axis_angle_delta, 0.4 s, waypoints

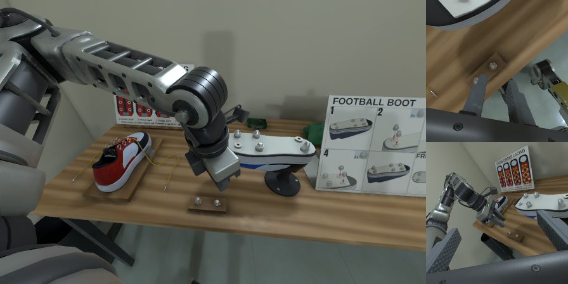R 299 -191 340, 28 95 -16, 88 -32 -36, 110. L 317 110 151, 19 -8 -98, -59 -81 -5, 29. Base. Camera 119 35 429, 72 32 -62, 41 -91 0

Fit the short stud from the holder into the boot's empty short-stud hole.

right position: 0.0 0.0 0.0
left position: -0.1 0.0 -3.3; rotation: 0.20 0.08 -0.98 25.3
base: 0.0 0.0 0.0
